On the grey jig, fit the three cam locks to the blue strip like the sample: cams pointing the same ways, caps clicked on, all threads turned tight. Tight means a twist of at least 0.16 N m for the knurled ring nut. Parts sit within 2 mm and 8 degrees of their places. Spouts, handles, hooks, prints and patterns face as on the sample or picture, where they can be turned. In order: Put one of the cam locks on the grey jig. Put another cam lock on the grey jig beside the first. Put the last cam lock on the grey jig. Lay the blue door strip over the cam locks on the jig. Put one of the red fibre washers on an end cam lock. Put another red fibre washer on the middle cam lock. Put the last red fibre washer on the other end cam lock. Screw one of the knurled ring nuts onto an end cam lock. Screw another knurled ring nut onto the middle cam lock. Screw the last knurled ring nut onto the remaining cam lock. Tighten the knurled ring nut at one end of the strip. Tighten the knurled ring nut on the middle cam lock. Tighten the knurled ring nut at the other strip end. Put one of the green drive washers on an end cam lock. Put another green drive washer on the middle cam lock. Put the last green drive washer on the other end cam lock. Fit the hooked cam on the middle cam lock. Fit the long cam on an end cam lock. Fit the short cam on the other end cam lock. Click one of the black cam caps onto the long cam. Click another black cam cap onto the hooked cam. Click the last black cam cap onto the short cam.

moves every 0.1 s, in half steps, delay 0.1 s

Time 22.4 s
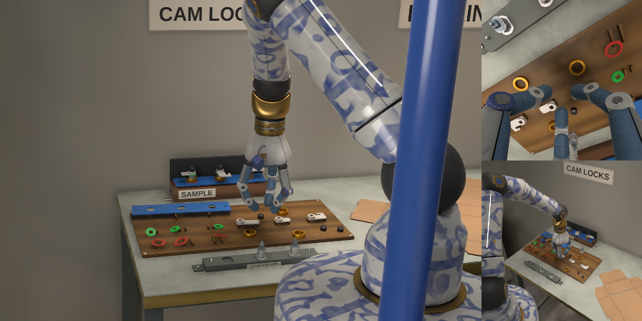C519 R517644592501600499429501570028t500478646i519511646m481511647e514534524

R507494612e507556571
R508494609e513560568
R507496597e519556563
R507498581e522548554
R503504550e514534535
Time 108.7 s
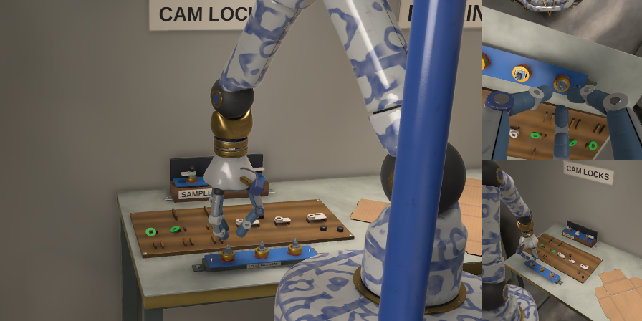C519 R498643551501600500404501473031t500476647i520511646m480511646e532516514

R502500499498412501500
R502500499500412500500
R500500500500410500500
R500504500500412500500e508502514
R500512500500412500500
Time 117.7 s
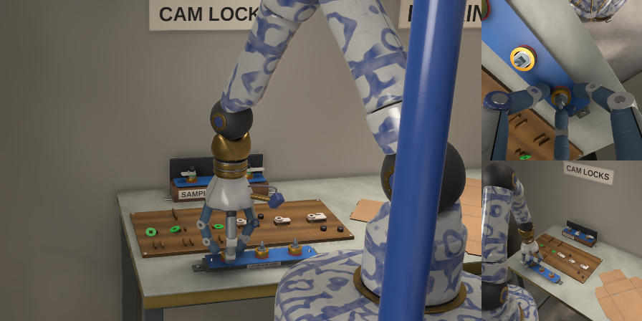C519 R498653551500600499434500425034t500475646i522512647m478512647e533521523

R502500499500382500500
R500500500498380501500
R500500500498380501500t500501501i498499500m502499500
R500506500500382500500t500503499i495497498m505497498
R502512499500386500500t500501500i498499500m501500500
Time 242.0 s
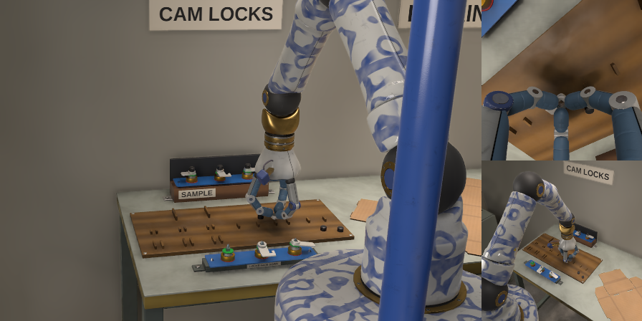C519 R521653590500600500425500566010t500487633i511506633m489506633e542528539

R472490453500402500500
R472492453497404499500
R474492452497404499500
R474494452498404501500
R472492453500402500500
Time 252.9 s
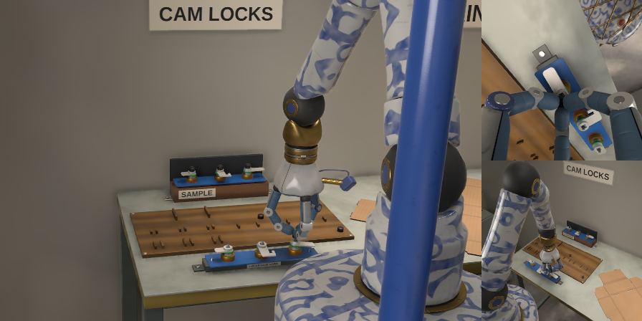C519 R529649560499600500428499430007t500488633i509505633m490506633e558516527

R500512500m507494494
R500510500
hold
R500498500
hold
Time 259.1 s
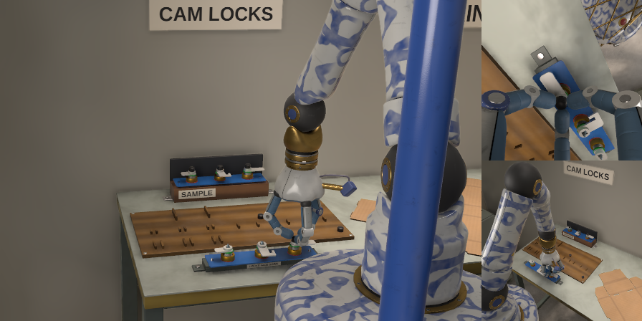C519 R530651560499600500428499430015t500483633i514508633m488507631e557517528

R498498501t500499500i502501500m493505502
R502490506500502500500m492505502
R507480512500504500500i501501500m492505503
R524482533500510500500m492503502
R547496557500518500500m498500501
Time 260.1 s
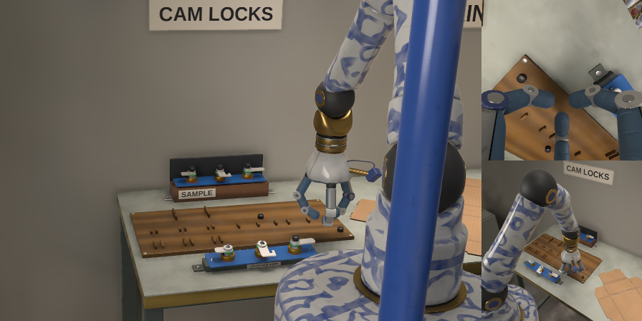C519 R549650582499600499413499451020t500482633i515509633m484510633e568522535

R545504551502520499500
R528508532
R512514514500504500500
R504510505
R501504502
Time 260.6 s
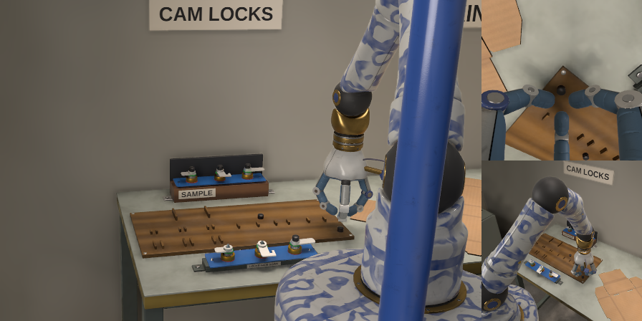C519 R556652589499600499409499459020t500482633i515509633m484509633e572525539

hold
hold
R500506500
R500514500499500498500
R500522500
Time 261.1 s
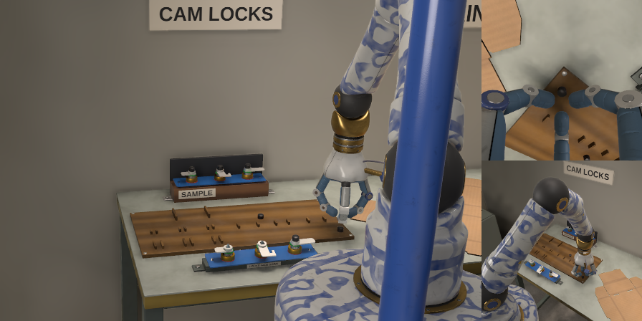C519 R556654589500600499409499459020t500482633i515509633m484509633e571526541

R500526500
R500522500
R500514500
hold
hold
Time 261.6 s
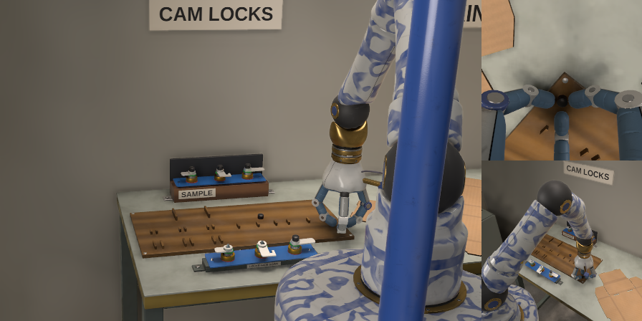C519 R556659589500600499409500459020t500482633i515509633m484509633e571529543

R499500498t500503500i498498500m503499500
Rt500505500i496497500m505498500
R500500500i496497500m505497500
Rt500504500i495498500m505497500
Rt500504500i495498500m504497500
Rt500504500i495498500m505497500
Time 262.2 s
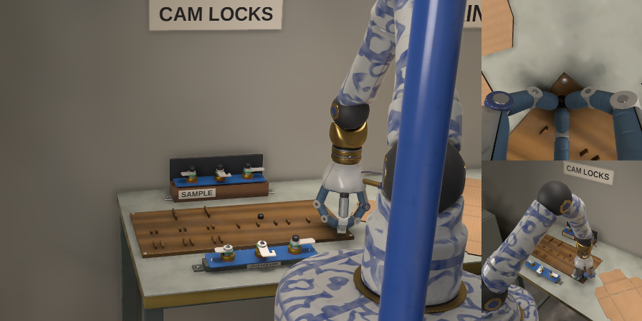C519 R556659589500600499409500459007t500488633i510506633m490506633e570529543

Rt500500499i499499499m501499499
Rt500502498i497497497m504498497
Rt500504496i494496494m506497494
Rt500506496i492495494m508496494
Rm507496494
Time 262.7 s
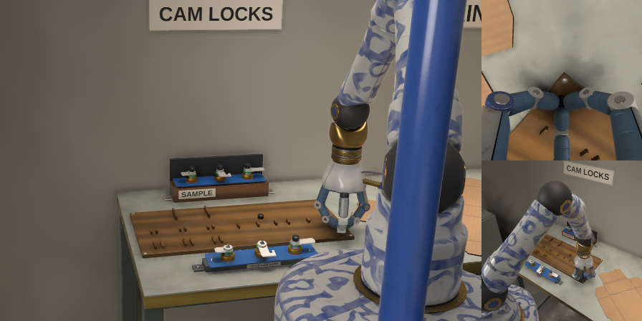C519 R556659589500600499409500459007t500488633i510506633m491506633e570529543

hold
hold
R497484497
R490468491
R465468471502504499500
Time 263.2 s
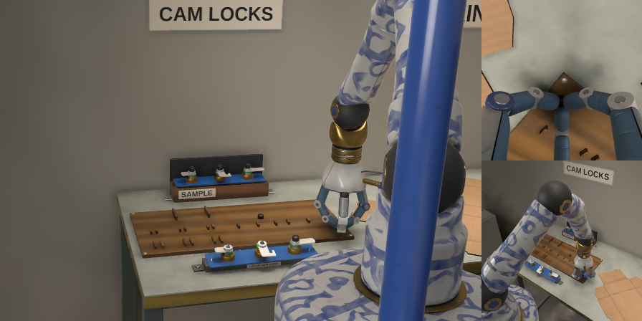C519 R555655589500600499409500459007t500488633i510506633m491506633e570527541

R439476451500508500500
R423482438500510500500
R418484432500510500500
R418486432498510501500
R418486432498510501500
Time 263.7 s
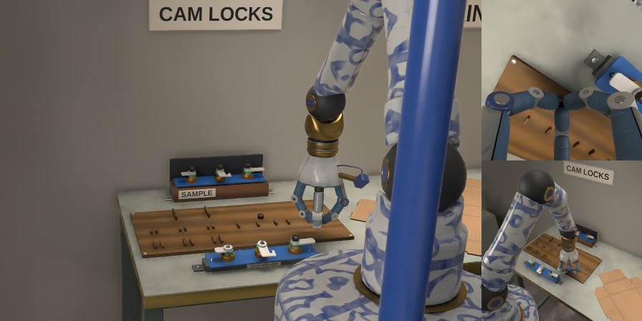C519 R537650575501600500406501466007t500488633i510505633m491506633e558519532

R421488433498510501500
R421488433498510501500
R429490443498508501500
R444492454500506500500
R465502471t500506495m506495495
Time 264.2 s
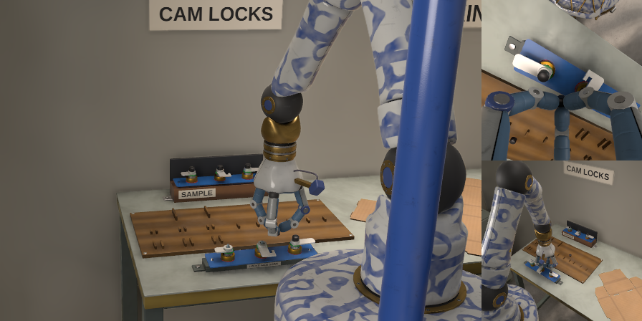C519 R517647559501600500403501474007t500488633i510505633m491506633e547516524

R483510485498502501500
R494510496
hold
hold
hold
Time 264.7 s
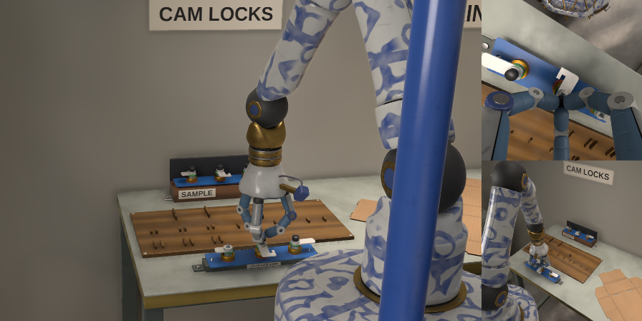C519 R514649555501600499403501476007t500488632i510506633m490505633e545517524

hold
R500500500501500502500
R502500499502500504500
R502500499502500504500
R500504500
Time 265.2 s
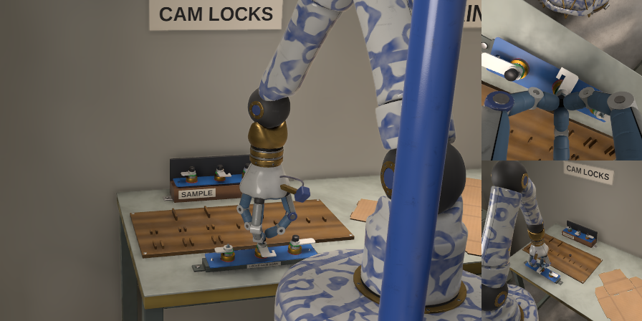C519 R514649555499600500403499476007t500488632i510506633m490505633e546516524

R500510500
R500500500
hold
hold
hold
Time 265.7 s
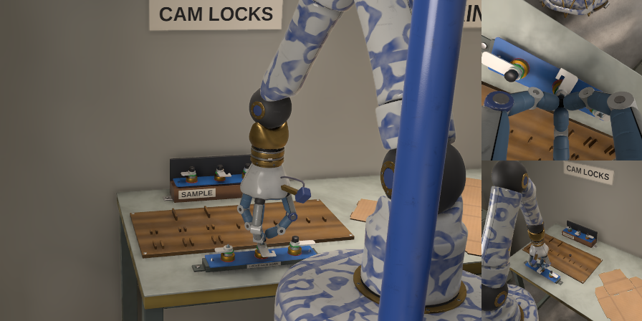C519 R514649555499600500403499476007t500488632i510505633m490505633e546516524

hold
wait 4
R498500501
hold
R499500498
R501500497
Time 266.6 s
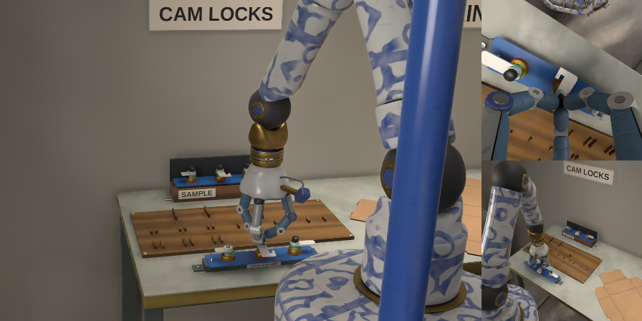C519 R513649555499600500403499476007t500488632i510505633m490505633e546516524

R504502498
R503502501
Rt500506497i493495494m508497496
R501500502
R501504502
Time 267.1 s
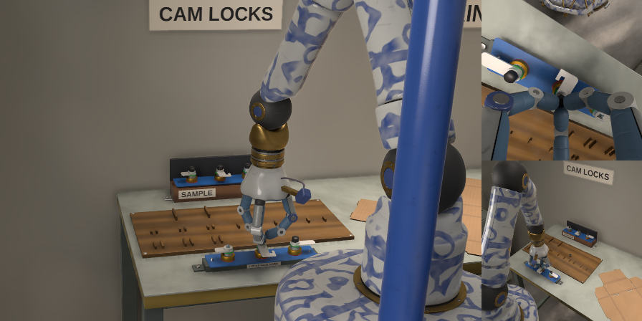C519 R514649555499600500403499476007t500488633i510506633m490505633e546516525

R500508500
R499508498
R500504500
hold
hold
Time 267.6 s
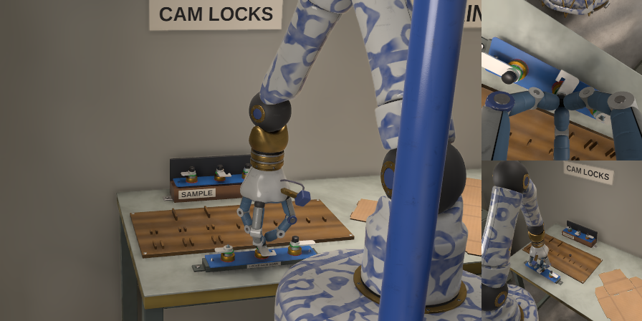C519 R514650555499600500403499476007t500488633i510506633m491505633e545517525

R500504500t500507495i490493492m509495493
R500506500t500511491i485490486m515491487
R501510502t500513490i483489484m517490485
R500512500
R500518500
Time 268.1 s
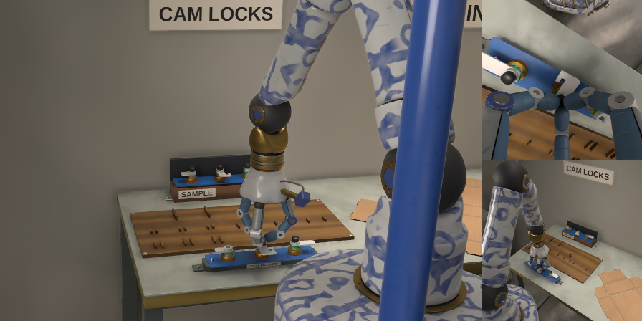C519 R514651556499600500403499476007t500488632i510506632m491505633e545517526

R500522500i482490485m517490485
R502526499
R500530500
R500532500
R499500503
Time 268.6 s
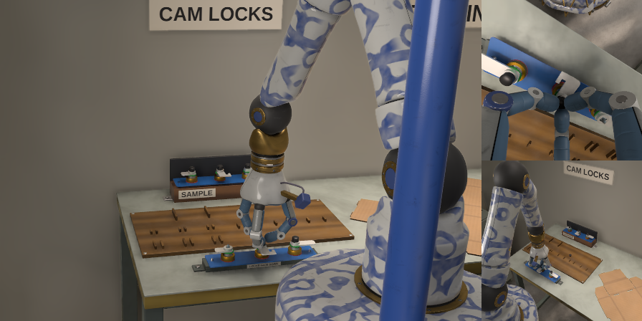C519 R514651555498600500403499476008t500488631i510506631m490506631e545518526

hold
hold
R500504500
hold
hold
R502502499t500508495i489494492m511494492
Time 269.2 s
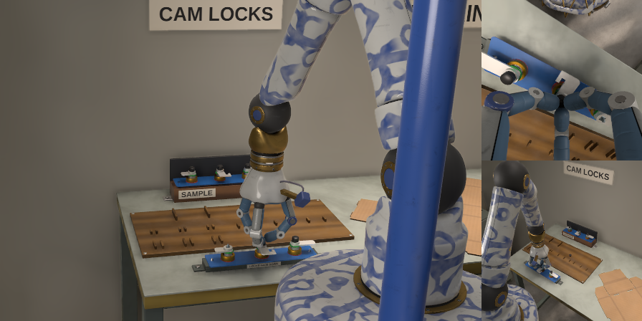C519 R514651556499600500403499476007t500488632i510506632m490505632e545517526

Rt500501499i498499499m502499499
Rt500499500i501500500m499500500
Rt500498500i501501500m499501500
R500500500t500497500i502501500m498501500
R500500500t500496500i503502500m497502500
Ri503502500m496502500
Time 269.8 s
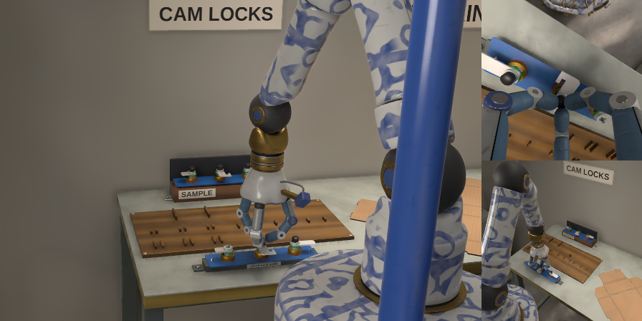C519 R514651556499600500403499476011t500486632i511506632m489506632e545517526

hold
hold
R501498502t500499500i502501500m498501500
R500484506
R500472517500502500500t500499501
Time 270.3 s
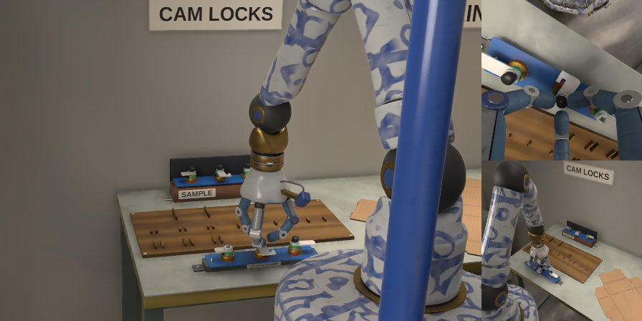C519 R514649557499600500403499476018t500483632i515509632m485509632e546517525

R502480553500510500500
R501496588500520500500
R500506610500524500500
R501508614500526500500
R502510611500524500500
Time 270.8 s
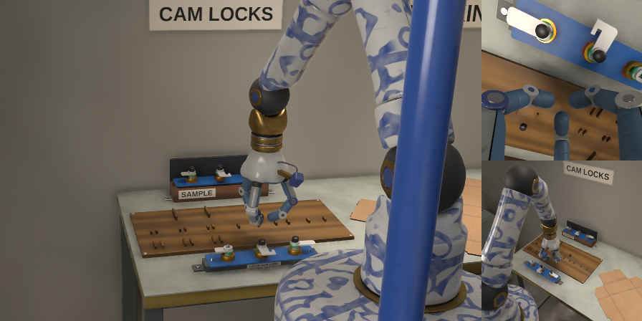C519 R514648578499600499400499492019t500482633i515509632m485509632e547523535

R502510611502524499500
R502508601502522499500
R502508584502518499500
R500512554502512499500
R501516528
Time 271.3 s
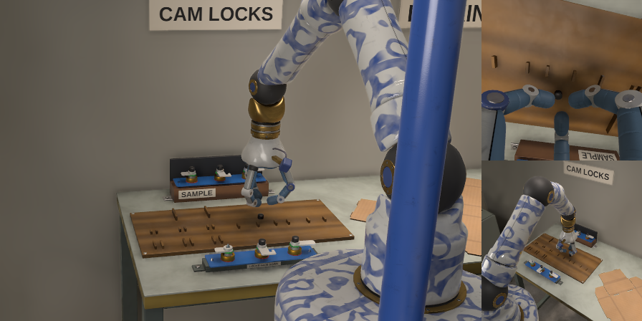C519 R515651602500600499400500510019t500482633i515509632m485509632e546535546

R499510509
hold
hold
R499506498500502500500
R499516498
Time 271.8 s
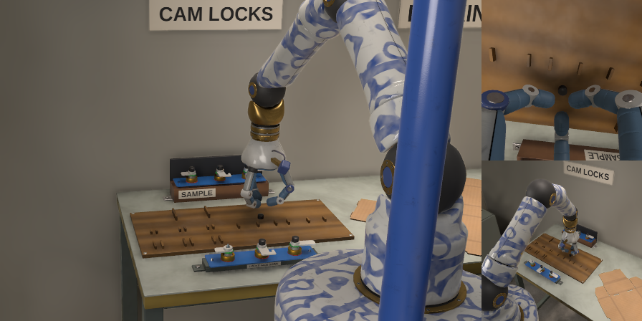C519 R515654603500600499401500511019t500482633i515509632m485509632e545537547

R497524499
R499526498
R501522497
R500512500
R500506500
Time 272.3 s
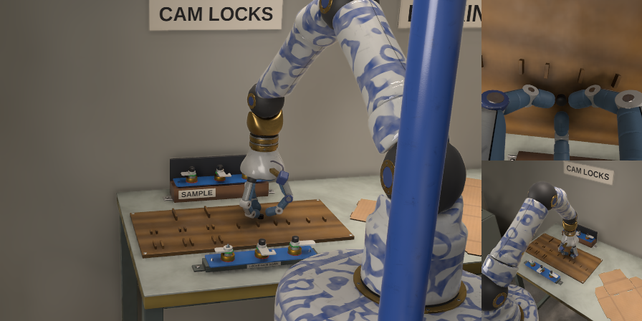C519 R515659602500600500401500511019t500482633i515509632m485509632e544539549

hold
hold
Rt500503500i498499501m502499501
Rt500506500i496498501m504498501
Ri496498500
Rt500505500i495497500m505497500
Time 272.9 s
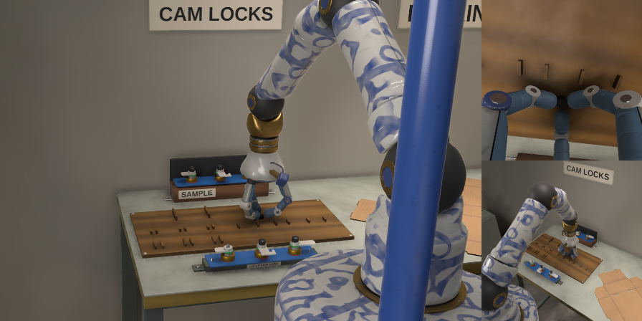C519 R515659602500600500401500511012t500487633i513507633m487507633e544540549

Rt500505500i495497500m505497500
Rt500505500m505497500
Rt500500499i499499499m501499499
Rt500502497i495498496m505498496
Rt500504496i492496494m507496494
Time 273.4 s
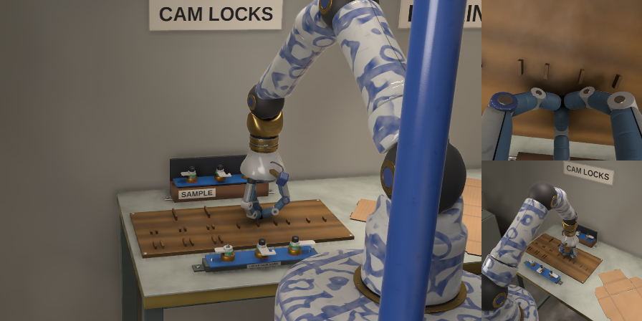C519 R515659602500600500401500511007t500489633i510506633m490506633e544540549

Rt500506496i492496494m508496494
Ri492495494
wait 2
R498488494
R494476481
R484472450
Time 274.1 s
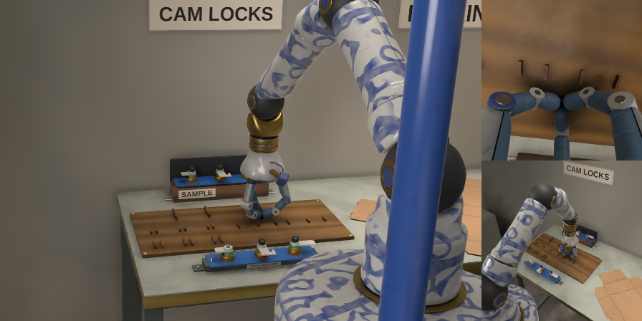C519 R515657601500600499401500511007t500489633i510506633m490506633e544537548

R475478422
R470482406
R469482403
R468482401
R468482401
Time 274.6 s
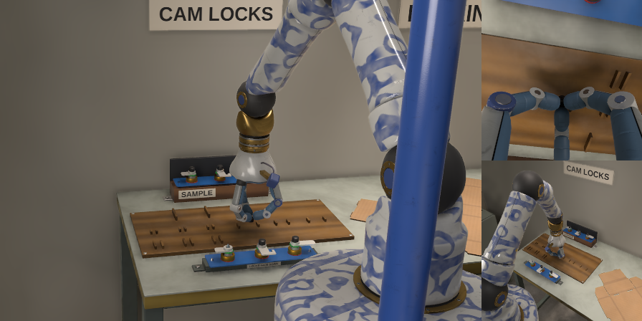C519 R507652580500600500401500511007t500489633i510506633m490506633e540525535

R469484403
R470484406
R473486414
R478488429
R487500458
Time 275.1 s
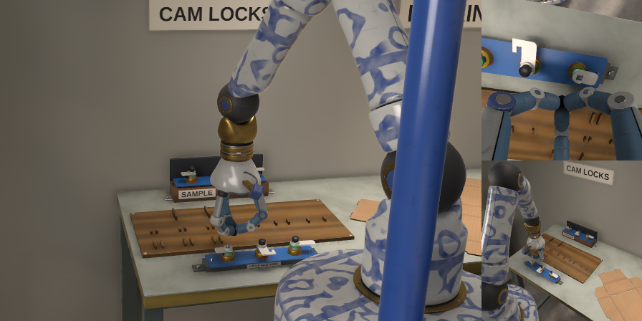C519 R499647556500600500401500511007t500489633i510506633m490506633e536518522

R494510481
R497510493
hold
hold
hold
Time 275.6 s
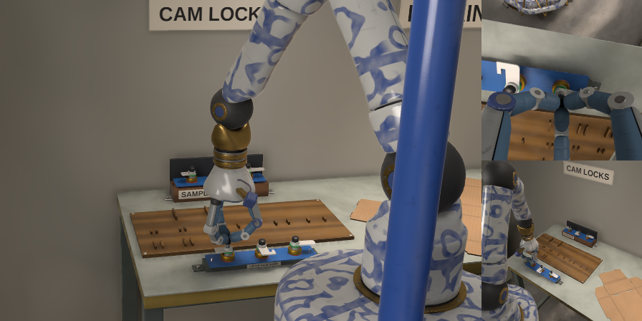C519 R498648551500600500401500511007t500489633i510506633m490506633e535518521

hold
R503500501501498502500
R503502501
R503506501499500503500
R500510500
R500512500
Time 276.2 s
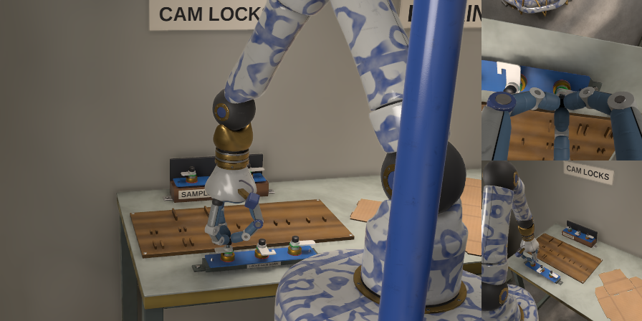C519 R498649551499600499401499510007t500489633i510506633m490506633e536519523

R500508500
R500500500
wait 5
Ri492496494m507495494
Rt500503498i496498497m503498497
Rt500499500i500500501m500500501
Ri501501500m499501500
Rt500498500i502501500m498501500
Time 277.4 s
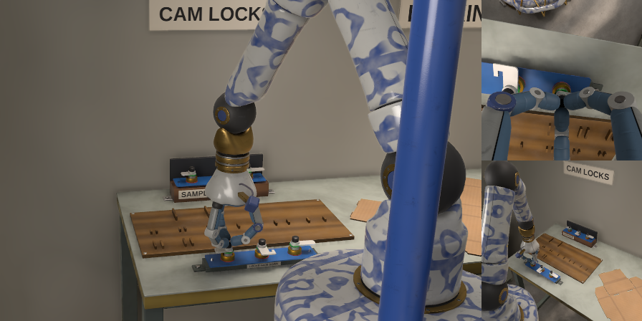C519 R498650551498600499401499510009t500488633i511506633m489506633e535519523

Rt500497500i503502500m497502500
Rt500495500i504502500m496502500
Ri503502499
Rm498501499
hold
Rt500500499
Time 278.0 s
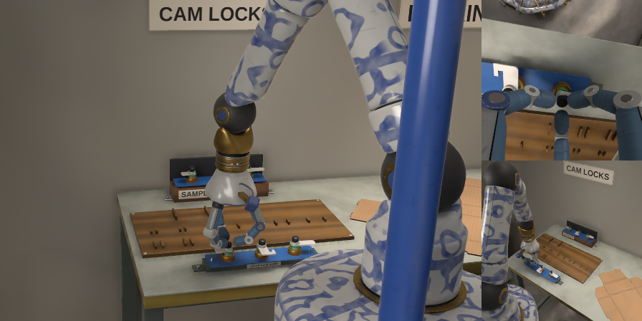C519 R498650551498600499401499510017t500483633i515508632m486508633e535519523

R502490499t500495499i504503500m495503500
R500476500t500489499i509505500m491506500
R500450500t500485501i513508501m486508501
R500424500m489506501
R500408500i507504501
R500404500
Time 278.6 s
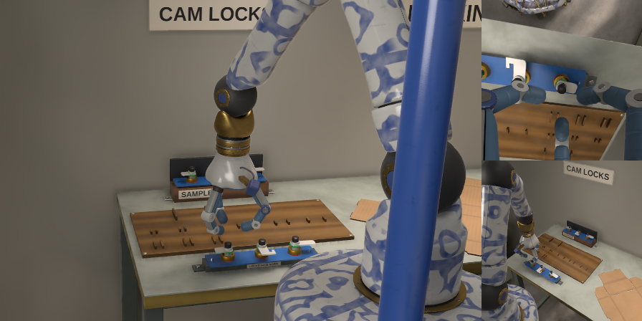C519 R498635551498600500401498510047t500468633i527516633m472516633e542512515

R501412502
R500426500
R500446500
R500464500
R500482500
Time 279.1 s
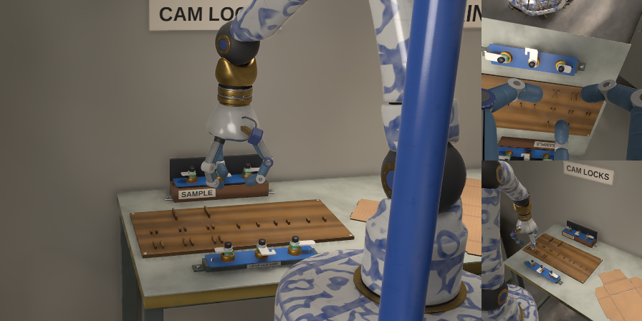C519 R498618552498600499401498510049t500467634i528517633m471516634e549508505

R500492500
hold
hold
hold
hold
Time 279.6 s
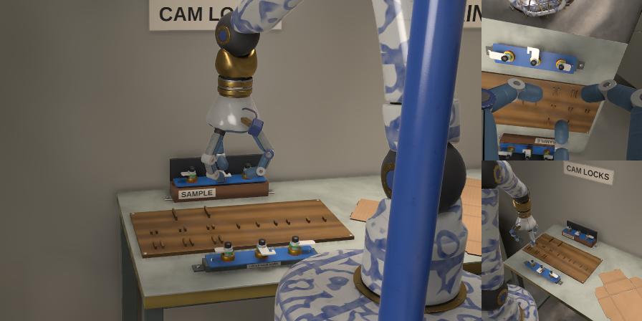C519 R498617552498600499401498510049t500467634i528517633m471516634e549507505

hold
hold
hold
hold
hold
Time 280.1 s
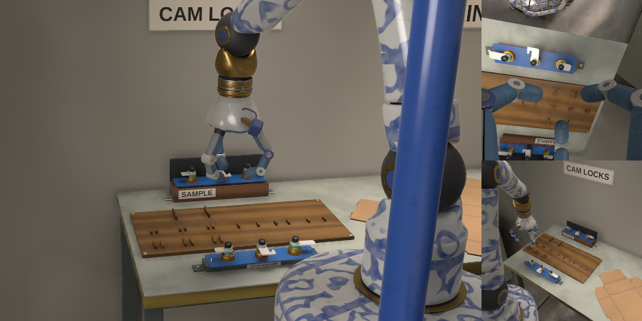C519 R498617552498600499401498510049t500467634i528517633m471516634e549507505

done
